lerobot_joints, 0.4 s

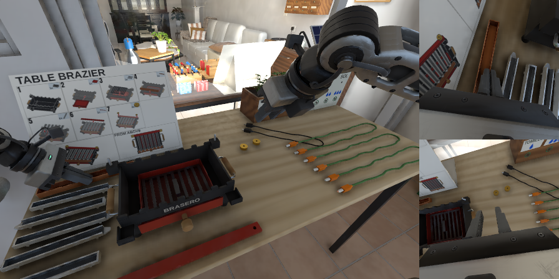R joints 88 79 -65 132 -103 86 53, 413 -300 210, 57 -1 -82, -2 -100 0, 28. L joints 60 31 -50 61 -91 83 -68, 569 162 20, 3 -57 -82, -100 -5 0, 2. Torso joints 353. Base. Head -22 37. Camera 120 -33 420, 74 -30 -61, -38 -92 0
{"right_j1.pos": 87.7, "right_j2.pos": 79.5, "right_j3.pos": -65.0, "right_j4.pos": 132.5, "right_j5.pos": -103.0, "right_j6.pos": 86.4, "right_j7.pos": 53.0, "right_grip.pos": 25, "left_j1.pos": 60.5, "left_j2.pos": 30.7, "left_j3.pos": -50.0, "left_j4.pos": 61.2, "left_j5.pos": -91.2, "left_j6.pos": 83.0, "left_j7.pos": -67.7, "left_grip.pos": 2, "t1.pos": 353.3, "forward.pos": 0.0, "left.pos": 0.0, "turn_left.pos": 0.0, "pan.pos": -22.5, "tilt.pos": 37.3}

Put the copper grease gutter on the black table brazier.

{"right_j1.pos": 87.7, "right_j2.pos": 79.5, "right_j3.pos": -65.0, "right_j4.pos": 132.5, "right_j5.pos": -103.0, "right_j6.pos": 86.4, "right_j7.pos": 53.0, "right_grip.pos": 25, "left_j1.pos": 63.3, "left_j2.pos": 31.7, "left_j3.pos": -49.6, "left_j4.pos": 64.6, "left_j5.pos": -90.3, "left_j6.pos": 85.8, "left_j7.pos": -63.4, "left_grip.pos": 0, "t1.pos": 353.4, "forward.pos": 0.0, "left.pos": 0.0, "turn_left.pos": 0.0, "pan.pos": -22.5, "tilt.pos": 37.3}
